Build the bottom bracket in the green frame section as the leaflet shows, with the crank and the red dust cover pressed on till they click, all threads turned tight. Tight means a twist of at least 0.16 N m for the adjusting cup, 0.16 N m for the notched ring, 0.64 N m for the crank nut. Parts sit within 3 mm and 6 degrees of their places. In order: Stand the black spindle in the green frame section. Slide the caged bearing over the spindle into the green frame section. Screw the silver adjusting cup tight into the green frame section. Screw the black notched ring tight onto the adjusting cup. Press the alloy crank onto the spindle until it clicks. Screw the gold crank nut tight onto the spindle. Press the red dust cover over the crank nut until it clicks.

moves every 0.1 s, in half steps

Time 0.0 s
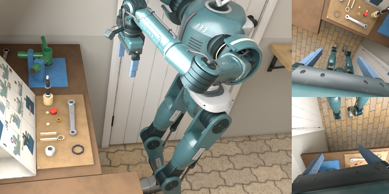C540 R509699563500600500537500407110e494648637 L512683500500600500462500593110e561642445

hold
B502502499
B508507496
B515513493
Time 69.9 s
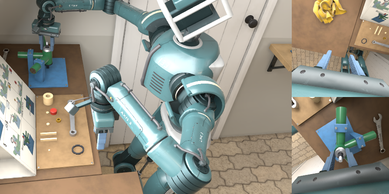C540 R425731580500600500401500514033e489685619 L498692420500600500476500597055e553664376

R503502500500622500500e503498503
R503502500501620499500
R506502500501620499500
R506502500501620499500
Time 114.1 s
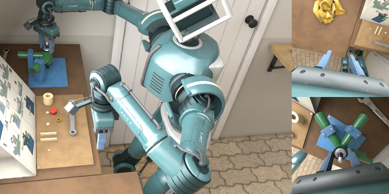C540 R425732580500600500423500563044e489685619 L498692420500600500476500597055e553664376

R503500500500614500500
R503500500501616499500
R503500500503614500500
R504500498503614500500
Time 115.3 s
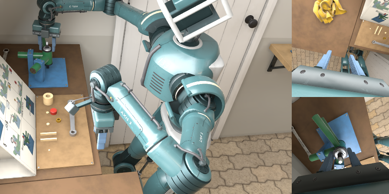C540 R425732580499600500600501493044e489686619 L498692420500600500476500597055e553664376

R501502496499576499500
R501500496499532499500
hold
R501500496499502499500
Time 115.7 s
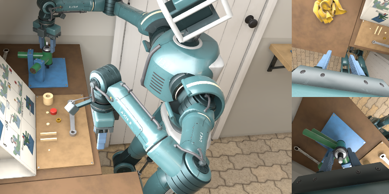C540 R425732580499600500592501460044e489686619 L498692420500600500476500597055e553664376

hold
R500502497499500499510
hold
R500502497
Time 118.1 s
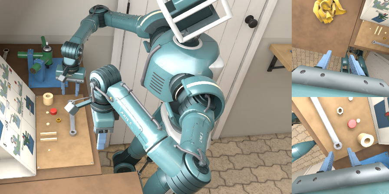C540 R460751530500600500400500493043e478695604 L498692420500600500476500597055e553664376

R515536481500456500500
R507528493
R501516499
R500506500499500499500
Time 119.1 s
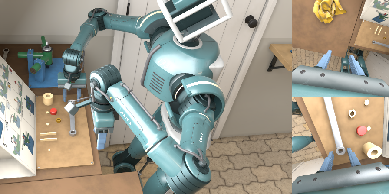C540 R461756528500600500402500480043e478698602 L498692420500600500476500597055e553664376

R499524499501502501500
R499526499
R500522500
R500512500
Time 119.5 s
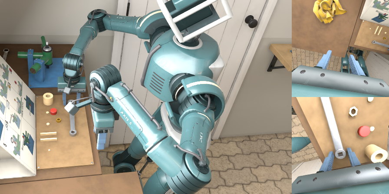C540 R461761528500600500402500481043e478699601 L498692420500600500476500597055e553664376

hold
hold
R500500500500500500460
R500500500500500500460
R500500500500500500460
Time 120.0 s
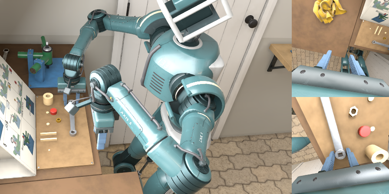C540 R461761528500600500402500481033e478699601 L498692420500600500476500597055e553664376

hold
hold
hold
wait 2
R499476501
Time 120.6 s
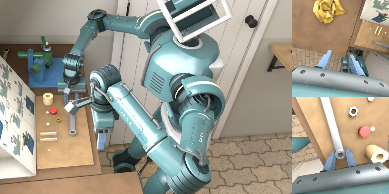C540 R461761528500600500402500481030e478699601 L498692420500600500476500597055e553664376

R496450504
R485422519
R473408538
R461406556
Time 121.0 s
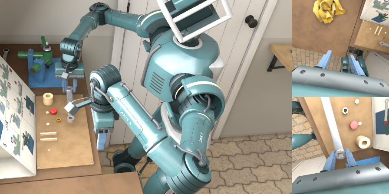C540 R457744534500600500402500480030e478692605 L498692420500600500476500597055e553664376

R453416571500498500500
R444426580
R440434584500498500500
R438442587500496500500
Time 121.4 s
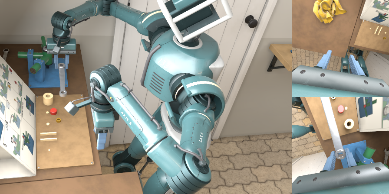C540 R445729551500600500402500479030e484685613 L498692420500600500476500597055e553664376

R436448591
R435452593500498500500
R435458593500498500500
R440468587500498500500
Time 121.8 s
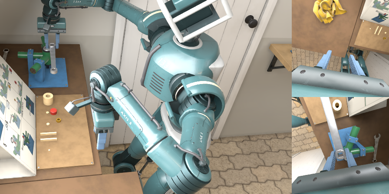C540 R431719571500600500403500477030e488681618 L498692420500600500476500597055e553664376

R448478572500498500500
R466494548
R482508525
R493510510
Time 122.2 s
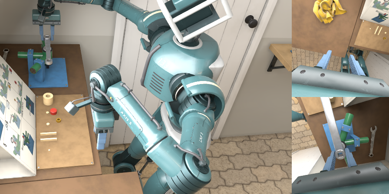C540 R425719580500600500403500476030e488680618 L498692420500600500476500597055e553664376

hold
hold
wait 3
R501502499
R501506499
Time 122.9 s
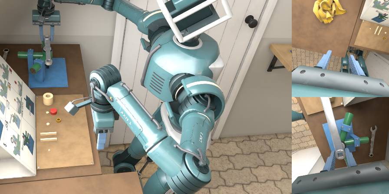C540 R425719580500600500403500476030e488680618 L498692420500600500476500597055e553664376

R501510499
R500510500
R500510500
R500510500
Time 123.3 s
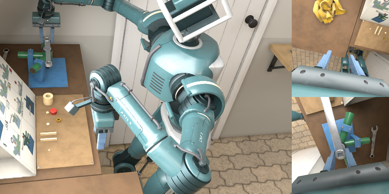C540 R425721580500600500403500476030e488681618 L498692420500600500476500597055e553664376

R500512500
R500512500
R500510500e503498503
R500510500e503496503
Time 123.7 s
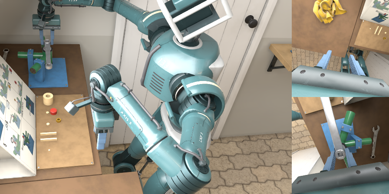C540 R425724580500600500403500476030e489681619 L498692420500600500476500597055e553664376

R501510499
R501512499
R500512500
R500510500
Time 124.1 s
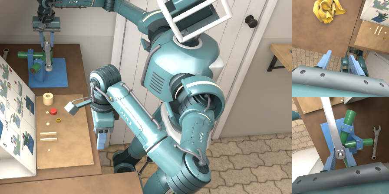C540 R425727580500600500403500476030e489681619 L498692420500600500476500597055e553664376

R500508500
R500506500
R500506500
R500506500
R500500500
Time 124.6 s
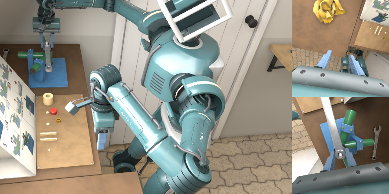C540 R425727580500600500403500476030e489682619 L498692420500600500476500597055e553664376

hold
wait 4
R500508500
R501514499
R500522500
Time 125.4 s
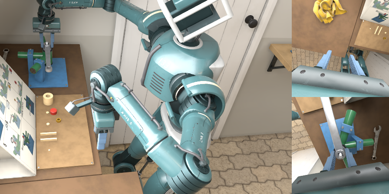C540 R425728580499600500403499476030e489682619 L498692420500600500476500597055e553664376

R500528500
R501532501
R501536501
R501538501
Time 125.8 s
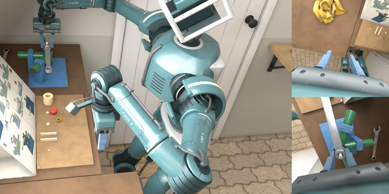C540 R425728580498600500403498476030e489682619 L499692420500600500476500597055e553664376

hold
hold
hold
R501516501
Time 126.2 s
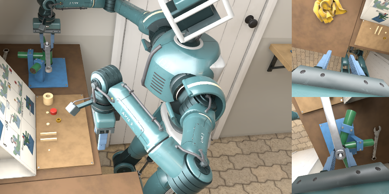C540 R425728580499600500403499476030e489682619 L499692420500600500476500597055e553664376

R501500501
R501496501
hold
hold
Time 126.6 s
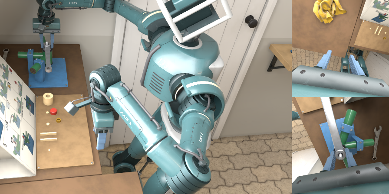C540 R425728580500600500403500476030e489682619 L498692420500600500476500597055e553664376

R501496499500500500511
hold
hold
hold
R500498500
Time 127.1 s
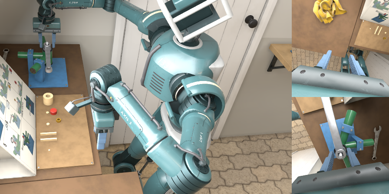C540 R425728580500600500403500476041e489682619 L498692420500600500476500597055e553664376

R500480500
R501458496500498500500
R508450477500486500500
R517454453500470500488
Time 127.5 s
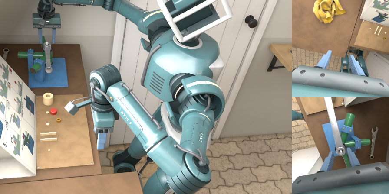C540 R426721578500600500404500472041e488680618 L498692420500600500476500597055e553664376

R527468421500454500500
R536480397500442500500
R540496387501438499500
R540506384500436497500
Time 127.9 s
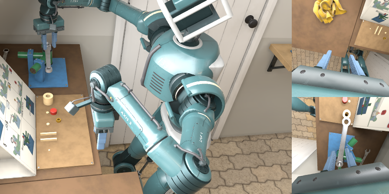C540 R433716558499600500422500437029e482680612 L498692420500600500476500597055e553664376

R542516386499436499500
R542524386499436499500e461504442
R539534388500436500500
R538540390499436501500
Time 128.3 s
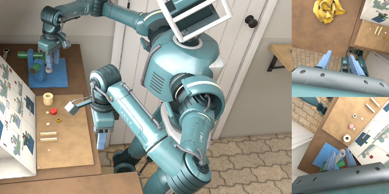C540 R441721533500600501460501409029e474681599 L498692420500600500476500597055e553664376

R538550396499436499500
R538558398499436499500
R532572407499436499500
R530584418497440500500
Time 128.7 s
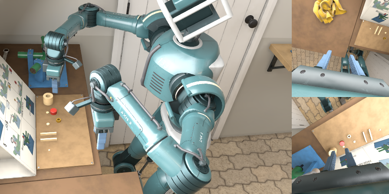C540 R449733512500600501506501400029e468687584 L498692420500600500476500597055e553664376

R524594437499450501500
R516596457499462501500
R508578477500478500500
R503554491
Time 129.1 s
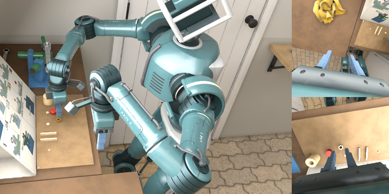C540 R453752502500600500535500406029e467696575 L498692420500600500476500597055e553664376

R500528500
hold
R500500500
hold
hold
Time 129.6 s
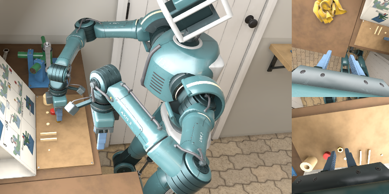C540 R453756502500600500535500406029e468697575 L498692420500600500476500597055e553664376

hold
R500512500500502500500
R500524500499506499500
R501528501
R501524501
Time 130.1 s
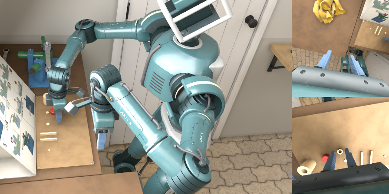C540 R453760502501600500532500405029e468699575 L498692420500600500476500597055e553664376

R500514500
hold
R500500500
R500500500500500500471
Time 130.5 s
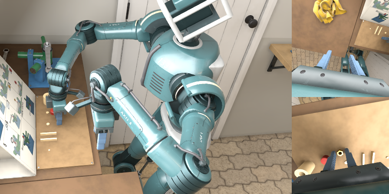C540 R453761502501600500532500405029e469700575 L498692420500600500476500597055e553664376

hold
hold
hold
hold
